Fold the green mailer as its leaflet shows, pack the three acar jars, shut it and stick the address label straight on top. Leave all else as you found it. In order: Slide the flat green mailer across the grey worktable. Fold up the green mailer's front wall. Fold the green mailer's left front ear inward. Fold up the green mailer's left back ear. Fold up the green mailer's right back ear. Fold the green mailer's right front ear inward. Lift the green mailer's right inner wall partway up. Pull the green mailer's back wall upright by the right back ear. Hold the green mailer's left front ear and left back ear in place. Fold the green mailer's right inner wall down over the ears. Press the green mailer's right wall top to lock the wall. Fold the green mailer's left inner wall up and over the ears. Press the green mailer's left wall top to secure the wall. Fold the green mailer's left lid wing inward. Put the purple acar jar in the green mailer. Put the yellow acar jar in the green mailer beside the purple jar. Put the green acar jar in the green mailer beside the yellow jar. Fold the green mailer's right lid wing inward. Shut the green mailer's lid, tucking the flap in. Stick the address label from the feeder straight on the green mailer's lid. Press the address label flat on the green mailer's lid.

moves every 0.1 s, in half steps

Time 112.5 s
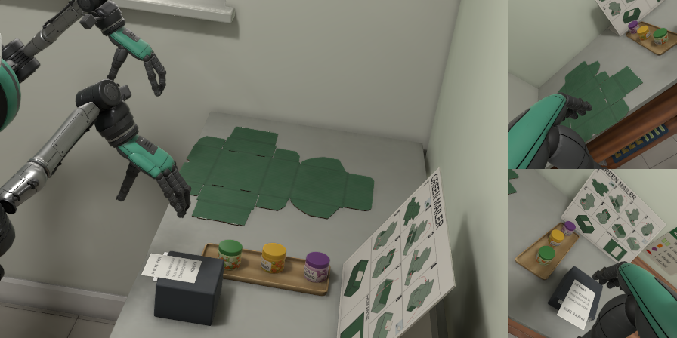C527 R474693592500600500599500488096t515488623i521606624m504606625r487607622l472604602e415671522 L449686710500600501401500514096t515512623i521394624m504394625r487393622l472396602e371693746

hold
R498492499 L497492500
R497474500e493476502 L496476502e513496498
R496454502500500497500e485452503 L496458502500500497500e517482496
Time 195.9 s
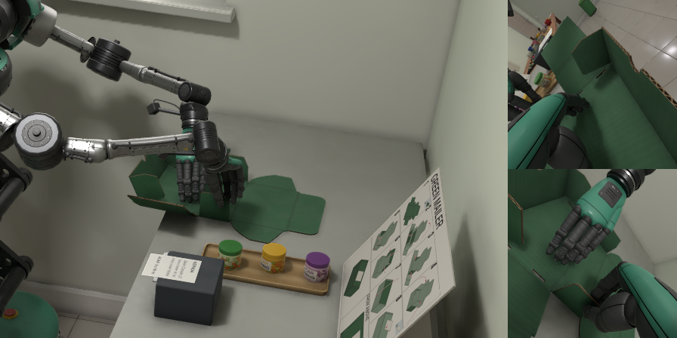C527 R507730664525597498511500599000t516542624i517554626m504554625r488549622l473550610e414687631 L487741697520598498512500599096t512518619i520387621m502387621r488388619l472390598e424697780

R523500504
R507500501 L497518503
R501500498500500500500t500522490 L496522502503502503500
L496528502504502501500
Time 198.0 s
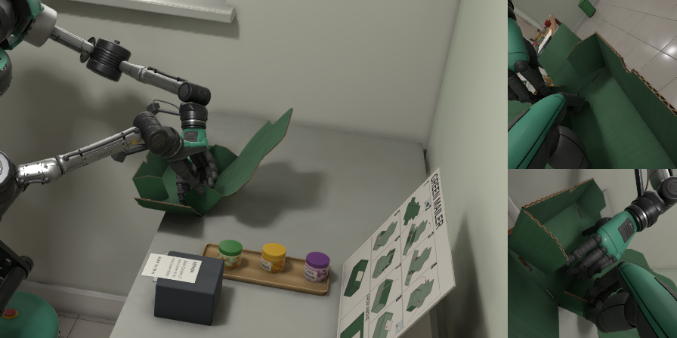C527 R493724667557582492513500599000t513540624i524553626m504553625r487548622l473550610e394700609 L486741696520598497512500599096t511519619i520387621m503387621r488388619l472390598e424697780

R475506505
hold
R497504500500500503500t503523490
hold
R497504500
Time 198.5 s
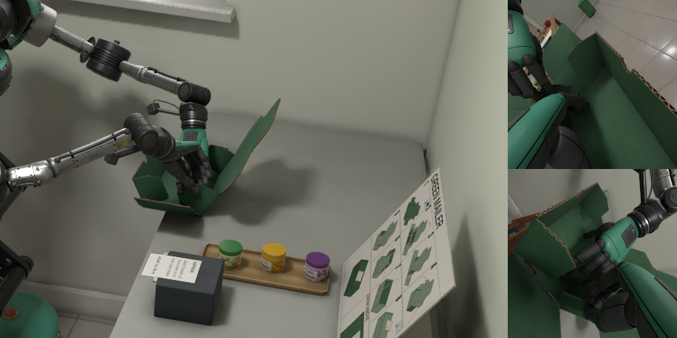C527 R491724667560580492513500599000t513540624i524553626m504553625r487548622l473550610e391701607 L486741696520598497512500599096t511519619i520387621m503387621r488388619l472390598e424697780

R489508501500502497500
R477512502499504492500
R469518503498502487500t504523489i495485493
R469522503496500483500
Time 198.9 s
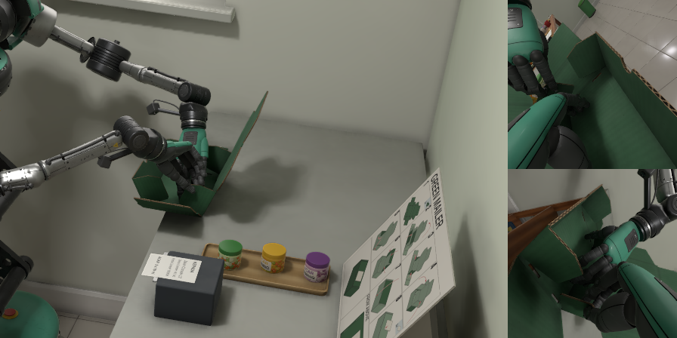C527 R488725667565575491515500599000t513541624i522553626m504554625r487549622l473550610e386703604 L486741696520598497512500599096t511519619i520387621m503387621r488388619l472390598e424697780

R471528504497500482500
R475530502497500485500
R483526501
R493520499499500502500
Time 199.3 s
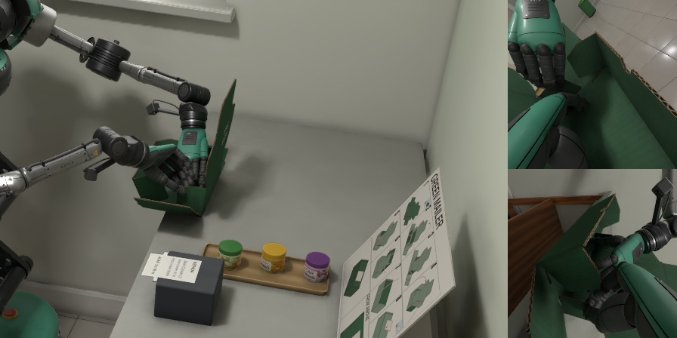C527 R483727668575565490514500599000t514540624i516553625m504554625r487549621l473550610e379705601 L486741696520598497512500599096t511518619i520387621m503387621r488388619l472390598e424697780

Rt503523490i503484493
hold
L502526504t504496502i501504502m501504503r500502501l500502501
L502514510t504492503i501507503m501505503
L503500515t504486504i501510503m501507503r500503502l500503502
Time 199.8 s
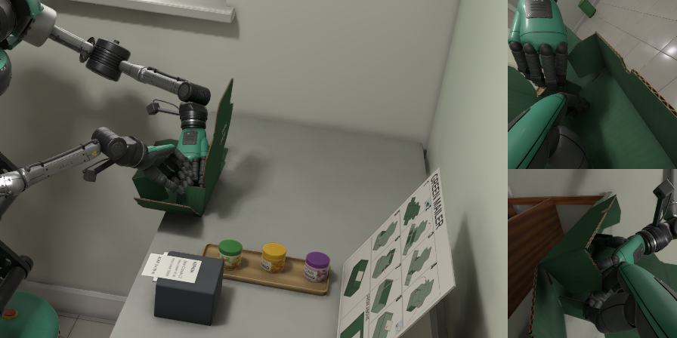C527 R483727668575565490514500599000t514540624i517553625m504554625r487548621l473550610e378705601 L486741697520598497512500599096t511517620i520388621m503386622r488389619l472392599e424697780

L503488518t504478505i500514504m501511503
L501478517503498503500t503474504i500515504m500511502r500504502l500503502
L500470513491494511500t502475502i500514503m500510502
L497468510479486519500t501484502i500510503m500507501r500504501l500503502
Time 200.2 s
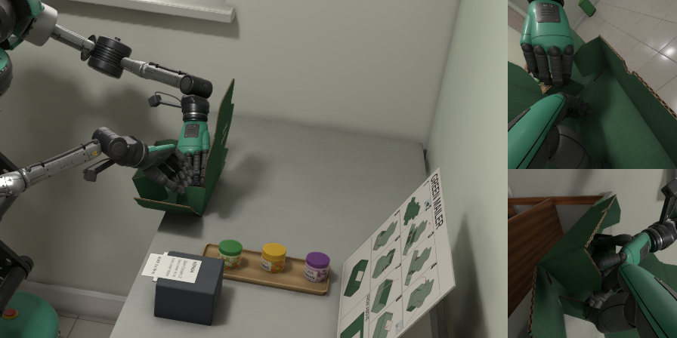C527 R483727668575565490514500599000t514540624i517553625m504553625r487548621l473550610e378705601 L486736700517599497511501599071t515489625i521405626m504399625r488393622l472395601e424696782

Rt502523490i503483492 L494470510473484522500t500516499i500495499m500502500r500508500l499504503
L494472510472482524500i500493499l500506503
L495472509472482524500t500520498i500491498m500496500r500501500l500502501
Rt501523490i501484493r500501501 L494474508474484525500t500507499i500497499m500499500r499500500l500501500
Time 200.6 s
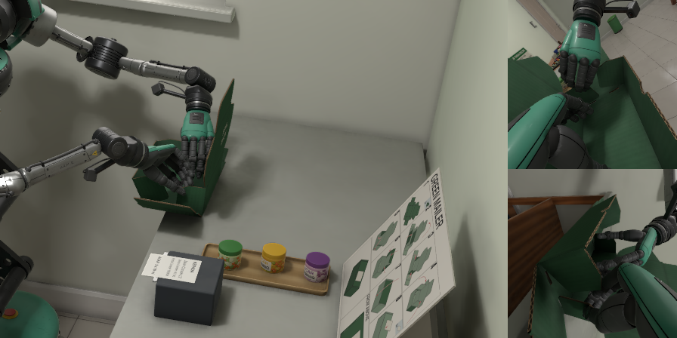C527 R483727668575565490514500599000t514540624i518552625m504553625r487548621l473550610e378705601 L484730701502598479496521598088t515504625i521401626m504401625r488400622l472402606e421699787

L494472508474484525500r499500500
L492472509472484524500t500498500i500502500m500503500r500502500l500499500
L492474509472482524500t500497501i500502501m500501500r501502500
L492476509472482524500t500490501i500506501m500503500r501504500l500501500
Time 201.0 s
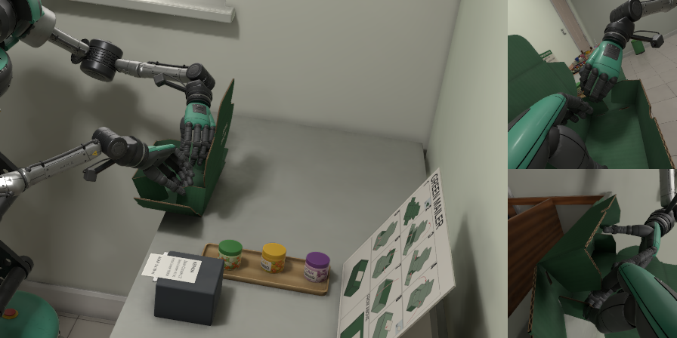C527 R483727668575565490514500599000t514540624i518552625m504553625r487548621l473550610e378705601 L482724702489591460480538590088t515504625i521401626m504402625r487401622l472402606e417702790

L492476509474484525500t500497500i500504500m500503500l500501501
L492476509472484524500t500495500i500503500r500504500l500503501e478516520
L492474509472484524500t500505499i500498499m500502500r500502500l500502501
L491476508472482524500t500500499i500503500m500505500r500504500l500503502
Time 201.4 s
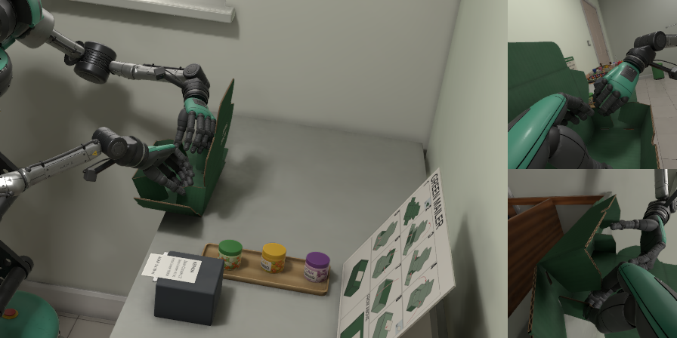C527 R483727668575565490514500599000t514540624i518552625m504553625r487548621l473550610e378705601 L480718704481578441462550578079t515499625i521405626m504405625r488405622l472405607e412706795

L491476508474482525500
L491476508472484524500t500498500i500504500m500505500r500505500
L491476508472484524500t500496500i500503500l500502501
L492480509472484524500i501503500m500504500r500504500l500502501
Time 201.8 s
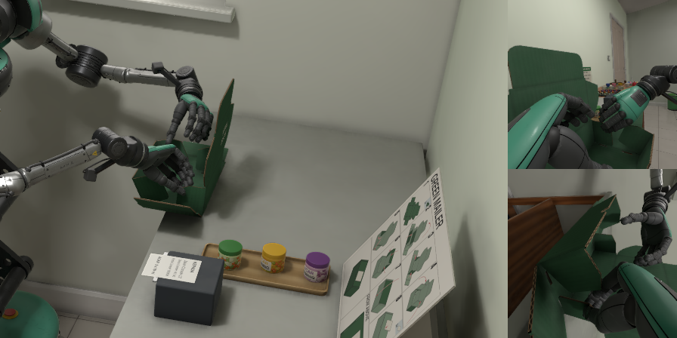C527 R483727668575565490514500599000t514540624i518552625m504553625r487548621l473550610e378705601 L477712705477561424444555562073t515498625i520410626m504411625r488410622l473409609e405711798

L492482512472484524500t500497500i501504500
L490486515472484524500t500497500m500504500r500504500l500503500
L489490519472482524500t500497500i500504500l500503500
L491496526472482524500t500497500i500504500m500504500r500504500l500504500
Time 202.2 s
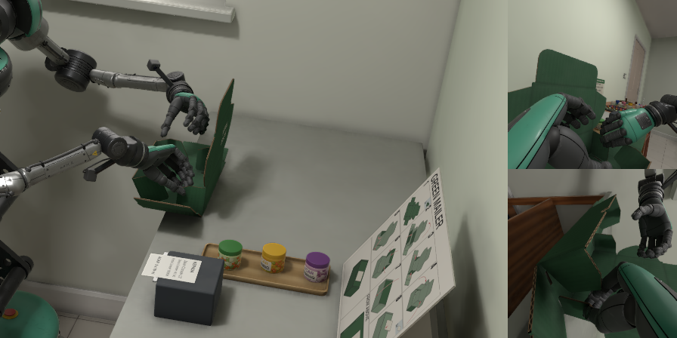C527 R483727668575565490514500599000t514540624i518552625m504553625r487548621l473550610e378705601 L475708707479541411428555543064t515494625i521414626m504415625r488415622l473413609e397716800

L493508536472484524500t500497500i500504500
L495520546474484525500t500496500i500504500m500504500r500504500l500503500e448522509
L498532556475486523500e445522506
L498536558476486519500t500496500e449522501
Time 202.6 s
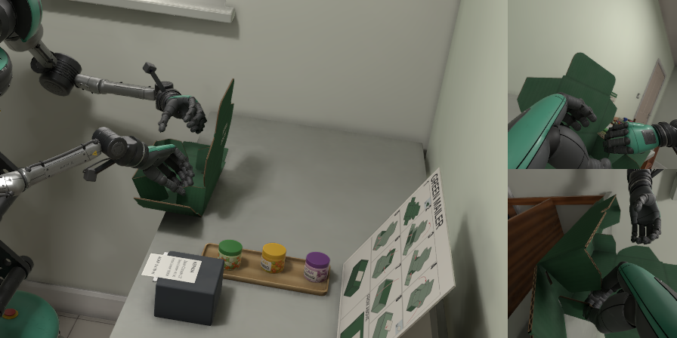C527 R483727668575565490514500599000t514540624i518552625m504553625r487548621l473550610e378705601 L474710717484520403415548524055t515490625i521419626m504419625r488419622l473417609e386721802

L499526538485492511500t500494500i500504500m500502500e469516497
Lt500489499i500507499m500503499
Rt500523490m500495498r500502502 Lt500499500i500500499m499500500
L501502498t500503500i500497500m500499500
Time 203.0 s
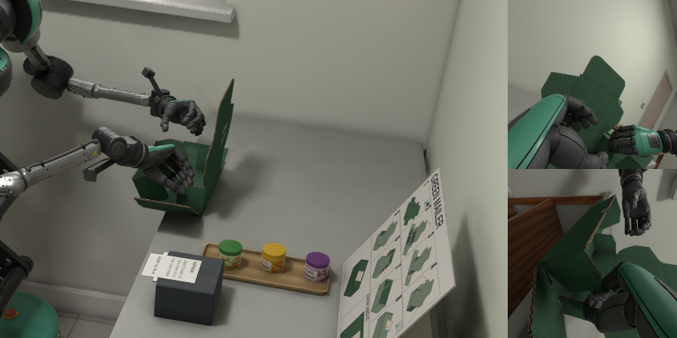C527 R483727668575565490514500599000t514540624i518552625m504553625r487548621l473550610e378705601 L474713721487513402412545517044t515482624i521424625m504421625r488419622l473417609e382723802

hold
L501506498m500499500
L503520497i500499500
L503534497
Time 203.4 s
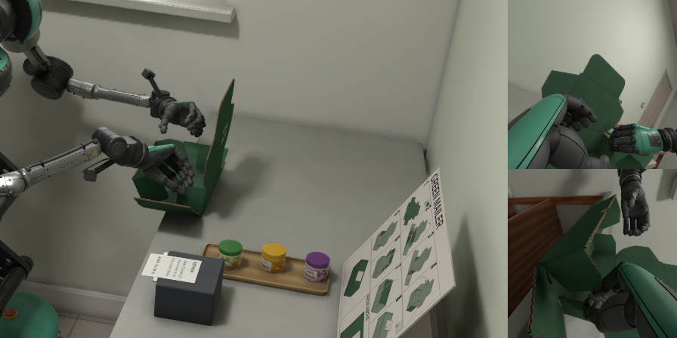C527 R483727668575565490514500599000t514540624i518553625m503553625r487548621l473550610e378705601 L474715721487513402412545518051t515486625i521420625m504420625r488419622l473417609e382723801

L505528497
L511514496
L517504496
L521504497498500499500
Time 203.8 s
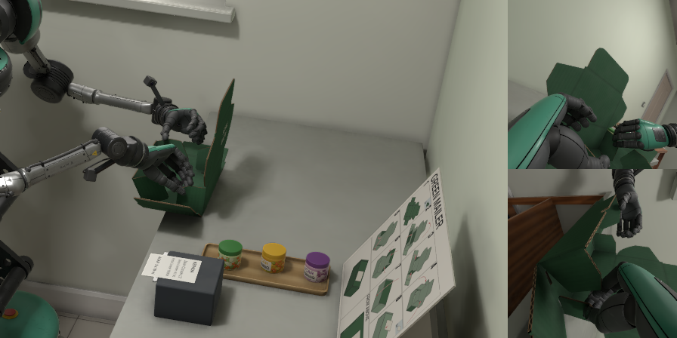C527 R483727668575565490514500599000t514540624i518553625m503553625r487548621l473550610e378705601 L476719721487513402412545518052t516486625i521420625m504420625r488419622l473417609e383724798

L521502497500500497500
L523504498500500497500t498500500
L521504497
L522506495t497501500
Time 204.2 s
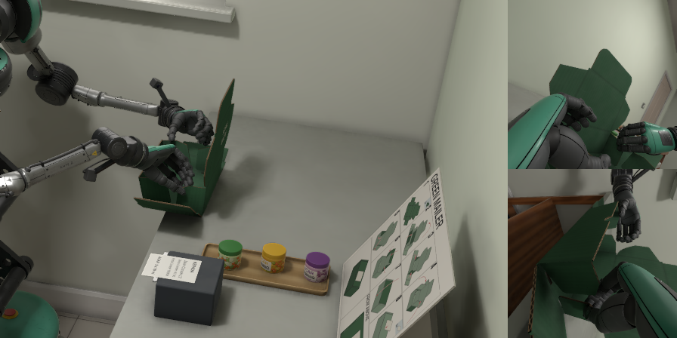C527 R483727668575565490514500599000t514540624i518553625m503553625r487548621l473550610e378705601 L480719720487513402413547518051t517486625i521420625m504420625r488419622l473417609e387725795

L521508497
L521510497502500501500t496502499
L515516497504500514500
L513520498505498525500t495503499
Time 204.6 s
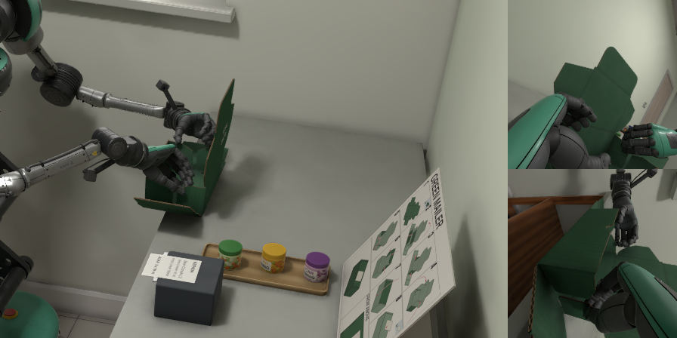C527 R483727668575565490514500599000t514540624i518553625m503553625r487548621l473550610e378705601 L484721720486513402412543518049t518484624i521420625m504420625r488419622l473417609e390724794

L506516500504498519500t494504500
Lt493506500r499500500
hold
Lt493506500r498500500
L501512498t492506500
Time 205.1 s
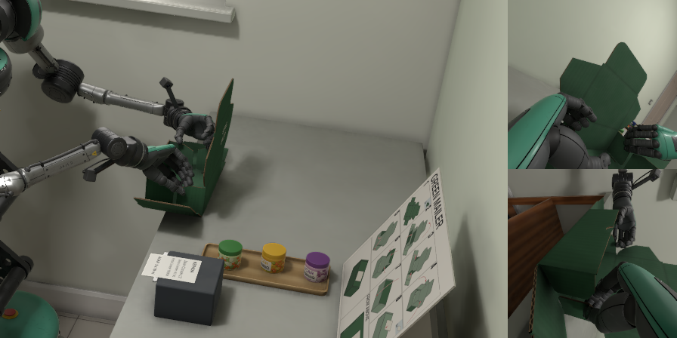C527 R483727668575565490514500599000t514540624i518553625m503553625r487548621l473550610e378705601 L485721720486514402408536518050t517484624i521420625m504420625r489419622l473417609e391722796

L501518498t492507500r497500500
L500522497t491507500
hold
Lt490509499r497501500
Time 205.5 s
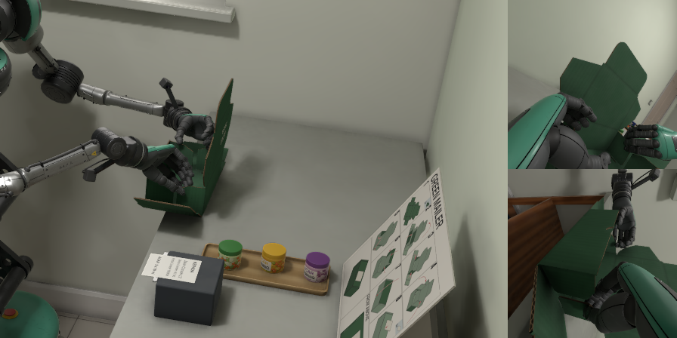C527 R483727668575565490514500599000t514540624i518553625m503553625r487548621l473550610e378705601 L485721719486514402409536518049t518483625i521420625m504420625r489418621l473417609e391723796

Lt489510499
Ri502484493m501494497r499503502 Ll499500500
Rt500516494i502488495m501496498r499502501 Lt488511499r496501500
Rt500505499i499497499m500499500r500501500
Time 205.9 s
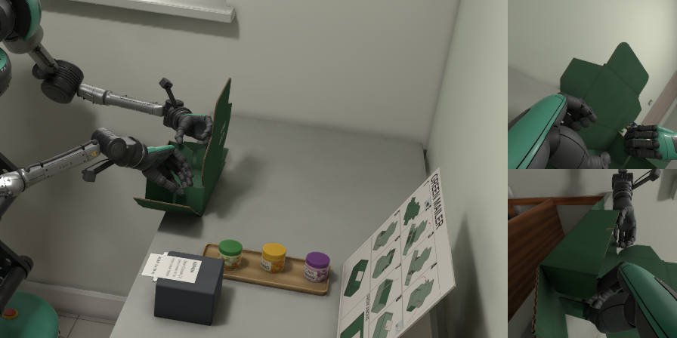C527 R482728668575566490514500599000t513540624i521552625m504553625r487550622l473550610e378706601 L485721719486514402409536518049t517483625i521420625m504420625r488419621l472417609e391723796

Rt500499500i496501500m499501500l500501500 Lt487512498r496501500
Ri498502500m499502500r501500499l500502500 Lt487513498
Rt501499500i499502500m500502500r500502500l500503500 Lr497501500
R504508498t501498500i499503500m500503500r500502500l500503500 Lt486514498l501500500
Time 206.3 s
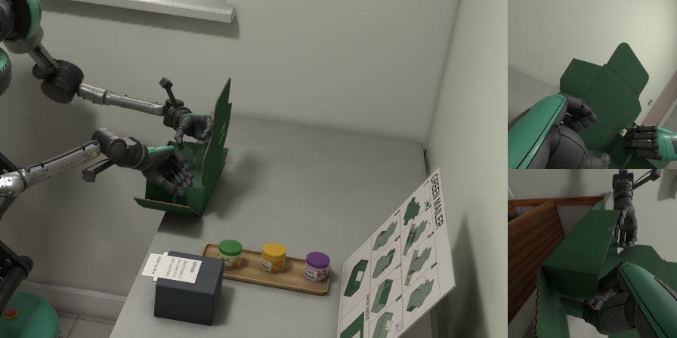C527 R482728668574566490514500599003t513537625i518555625m503556625r487551621l473553610e378706601 L485721719486514402408536518049t517484624i521420625m504420625r487420622l472417609e391723796

Rr500502500
Rt501499499r500502500 Lt492509500i500501500r499500500
Lt497499500i500503500m500502500
Lt498491499i499506499m500503499r499500500
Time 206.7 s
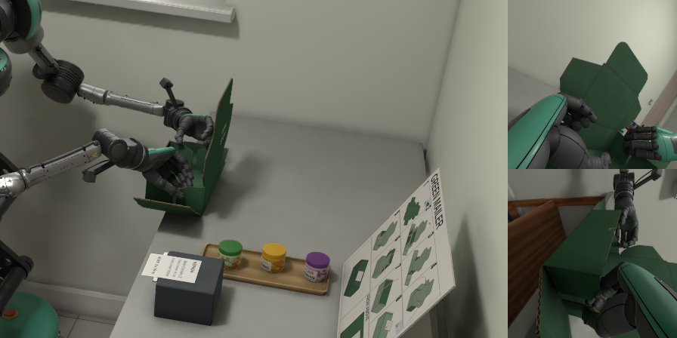C527 R482729668574567489514500599007t514536624i517557625m503557625r487553622l472554610e379706601 L485722719486514402409536518046t518482624i521422625m504421625r489418622l473417609e391723796

Rt500497500i500504500m500503500r500503500l500504500 Lt498488498i499507499m500504499r499500500
Ri501504500m501504500r500508500l500509500 Lt497494499i500503500m500501500
Ri502504500l499508500 L503516500t497502500i500499500
Rt501499500i503502500l500505500 L503514500500500506500t498506501i500497501m500498501
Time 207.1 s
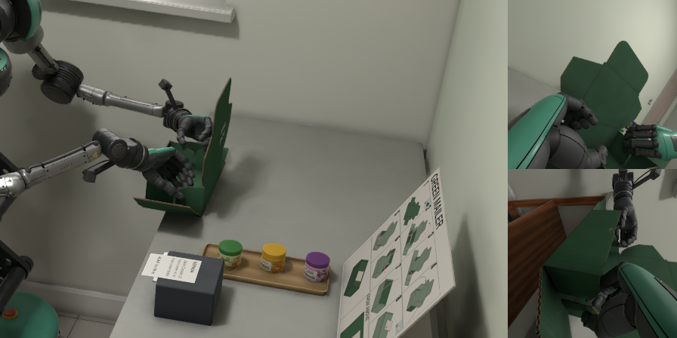C527 R482729668574567489514500599013t514533624i519561625m504561625r487561622l472562610e379706601 L485722719486514402409537518036t518475623i521425625m504422625r490417621l473416609e390723795

Rt501497500i502503500m500503500r501504500l500504500 Lt497508501i500496500
Rt501496500i501503500m500503500r501504500l501504500 Lt497508501
Li500498500m500499500
L500516500t496507501
